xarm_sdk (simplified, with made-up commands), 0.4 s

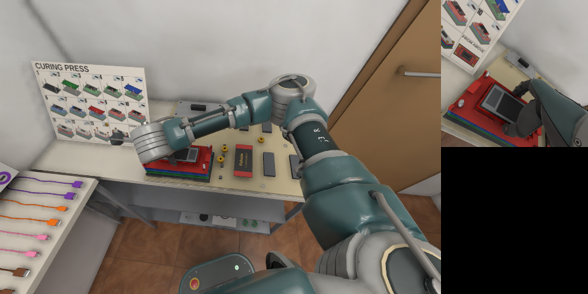R 485 19 94, 2 -1 -100, 91 -41 2, 66, tips 14 7 124, 23 87 125, 7 88 125, -10 43 56, -22 41 51. Base. Head -17 53. Camera 124 -24 574, 57 -17 -80, -29 -96 0
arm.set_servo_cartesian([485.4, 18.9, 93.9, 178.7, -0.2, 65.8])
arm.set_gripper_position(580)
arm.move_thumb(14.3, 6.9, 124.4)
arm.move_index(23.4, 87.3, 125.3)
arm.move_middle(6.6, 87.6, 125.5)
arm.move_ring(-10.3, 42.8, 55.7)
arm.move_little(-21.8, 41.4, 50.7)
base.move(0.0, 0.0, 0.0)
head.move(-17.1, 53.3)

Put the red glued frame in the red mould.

arm.set_servo_cartesian([485.4, 18.0, 88.5, 178.7, 0.3, 65.3])
arm.set_gripper_position(452)
arm.move_thumb(15.2, 19.3, 124.4)
arm.move_index(23.6, 82.0, 125.4)
arm.move_middle(6.4, 81.2, 124.2)
arm.move_ring(-10.4, 43.1, 55.3)
arm.move_little(-21.0, 40.6, 51.6)
head.move(-17.0, 53.3)
